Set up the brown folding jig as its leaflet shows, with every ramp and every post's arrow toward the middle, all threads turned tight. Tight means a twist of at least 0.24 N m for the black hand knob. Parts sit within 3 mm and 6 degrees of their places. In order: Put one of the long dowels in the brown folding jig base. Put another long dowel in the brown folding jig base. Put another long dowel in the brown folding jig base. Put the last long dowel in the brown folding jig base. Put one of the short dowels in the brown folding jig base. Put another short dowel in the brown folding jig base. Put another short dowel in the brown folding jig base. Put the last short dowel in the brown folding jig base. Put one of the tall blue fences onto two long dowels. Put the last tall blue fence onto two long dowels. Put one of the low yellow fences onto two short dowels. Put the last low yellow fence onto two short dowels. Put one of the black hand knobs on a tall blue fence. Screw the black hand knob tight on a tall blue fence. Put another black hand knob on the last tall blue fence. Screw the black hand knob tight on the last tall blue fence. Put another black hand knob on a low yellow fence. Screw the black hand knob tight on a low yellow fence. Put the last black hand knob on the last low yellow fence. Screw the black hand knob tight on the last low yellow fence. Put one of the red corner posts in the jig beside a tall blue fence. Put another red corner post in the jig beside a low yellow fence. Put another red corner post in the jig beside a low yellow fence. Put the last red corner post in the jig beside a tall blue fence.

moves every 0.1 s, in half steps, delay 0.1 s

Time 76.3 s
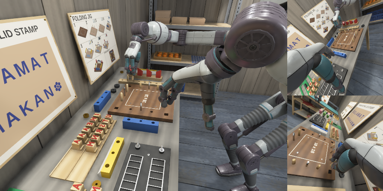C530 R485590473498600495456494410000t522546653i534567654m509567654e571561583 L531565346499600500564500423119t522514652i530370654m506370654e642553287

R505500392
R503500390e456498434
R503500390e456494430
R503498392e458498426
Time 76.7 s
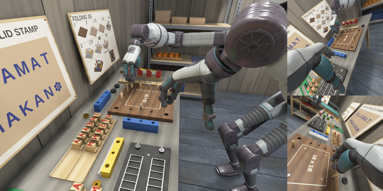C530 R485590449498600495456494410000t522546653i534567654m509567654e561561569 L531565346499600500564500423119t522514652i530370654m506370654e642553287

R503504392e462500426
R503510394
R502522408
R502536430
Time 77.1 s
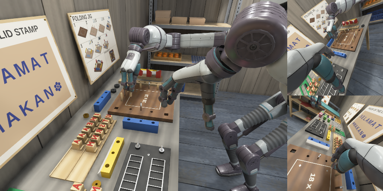C530 R486591426498600495456494410000t522546653i534567654m509567654e552561552 L531565346499600500564500423119t522514652i530370654m506370654e642553287

R500542456
R500536480
R502524494
hold
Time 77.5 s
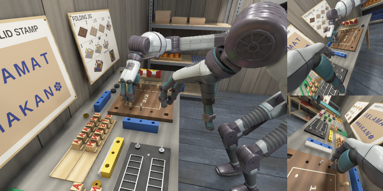C530 R486599418498600495456494410000t522546653i534567654m509567654e549565543 L531565346499600500564500423119t522514652i530370654m506370654e642553287

R500502502
hold
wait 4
R500502502
R500506504
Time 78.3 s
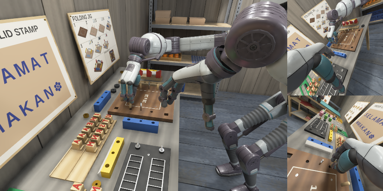C530 R486600418497600495456494410000t522546653i534567654m509567654e550566544 L531565346499600500564500423119t522514652i530370654m506370654e642553287

R500508504
R500508502
R500510500
R500510498
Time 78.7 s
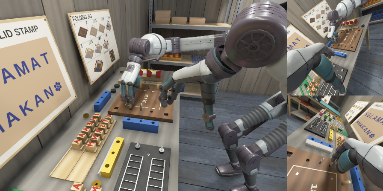C530 R486602418497600495456494410000t522546653i534567654m509567654e550567544 L531565346499600500564500423119t522514652i530370654m506370654e642553287

R500510498
R500510500e500498502
R500510500
R500510500
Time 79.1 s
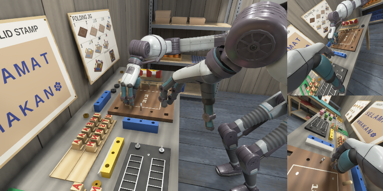C530 R486604418497600495456494410000t522546653i534567654m509567654e550568544 L531565346499600500564500423119t522514652i530370654m506370654e642553287

R502512500
R500510500
R500506500
R500504500
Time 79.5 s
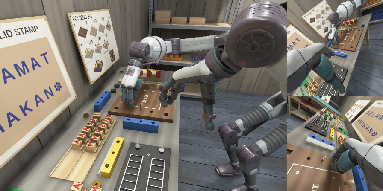C530 R486606418497600495456494410000t522546653i534567654m509567654e550568544 L531565346499600500564500423119t522514652i530370654m506370654e642553287

hold
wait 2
Rt500503499i499498499m500499499
Rt500499500i500503500m500504500
Rt500494500i500508500m500509500
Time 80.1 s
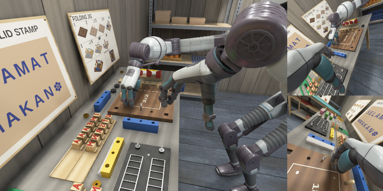C530 R486606418497600494456494410000t522546653i534567654m509567654e550569544 L531565346499600500564500423119t522514652i530370654m506370654e642553287

Rt500492500i500509500m500510501
Ri500507500m500507501
hold
hold
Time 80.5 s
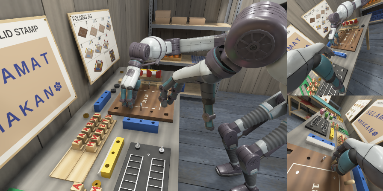C530 R486607418497600495456494410017t522539653i534577654m509577654e550569544 L531565346499600500564500423119t522514652i530370654m506370654e642553287

hold
R500486500
R500462502
R502448522
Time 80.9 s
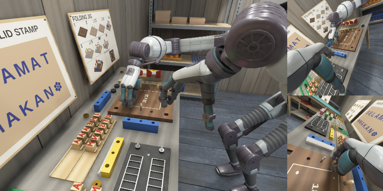C530 R486604418497600494456494410019t522538653i534578654m509578655e550568544 L531565346499600500564500423119t522514652i530370654m506370654e642553287

R506450558e514474548
R506462590e526480574
R507478606e536490584
R507492608e542498584
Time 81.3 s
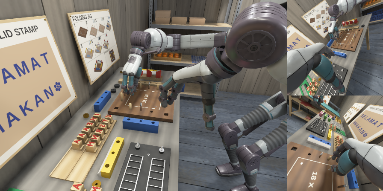C530 R487595432497600494456493410019t522538653i534578654m509578655e553563553 L532565346499600500564500423119t522514652i530370654m506370654e643553287

R507494608e544498580
R507496608e548498580
R507496610e550496576
R507496610e554494574
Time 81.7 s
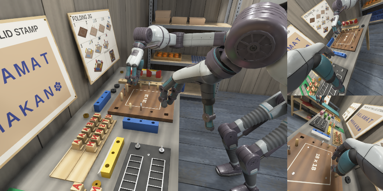C530 R489593456497600494456493410019t522538653i534578654m509578655e563563572 L531565345499600500564500423119t522514652i530370654m506370654e643553287

R507496610e556490572
R505496610
R501498608
R487500604
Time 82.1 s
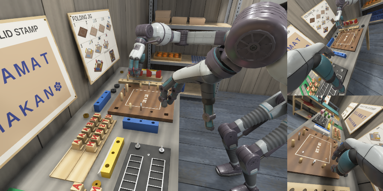C530 R491592480497600494456493410019t522538653i534578654m509578655e575561587 L531565346499600500564500423119t522514652i530370654m506370654e643553287

R468506598
R452512580500500500500e512496512
R442518552
R444514530
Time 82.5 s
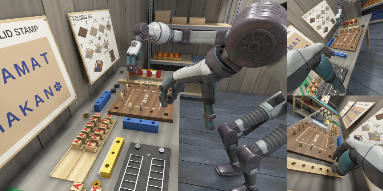C530 R484594499497600493456493410019t522538653i534578654m509578655e582561594 L531565346499600500564500423119t522514652i530370654m506370654e643553287

R456512512
R474506504
R490502502
hold
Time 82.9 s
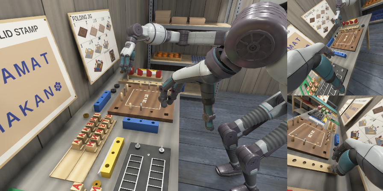C530 R476596502497600494456493410019t522538653i534578654m509578655e578562590 L531565346499600500564500423119t522514652i530370654m506370654e642553287

hold
hold
hold
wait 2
R500516500
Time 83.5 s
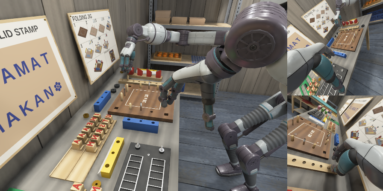C530 R476596502497600494456493410019t522538653i534578654m509578655e578562590 L531565346499600500564500423119t522514652i530370654m506370654e642553287

R500534500
R500542500
R498536500
R500528498500502498500
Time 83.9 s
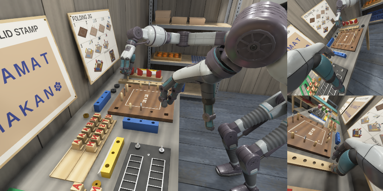C530 R476602502497600494456493410019t522538653i534578654m509578655e579565590 L531565346499600500564500423119t522514652i530370654m506370654e642553287

R500520498
R500510500500500500500
hold
hold
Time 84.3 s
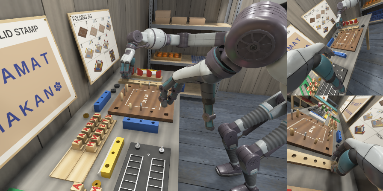C530 R476606502498600494456494411019t522538653i534578654m509578655e579566590 L531565346499600500564500423119t522514652i530370654m506370654e642553287

hold
Rt500502501i500497500m500496500
Rt500503501i500496500m500495500
Rt500504500i500496500m500495500
Rt499506500i500495500m500495500
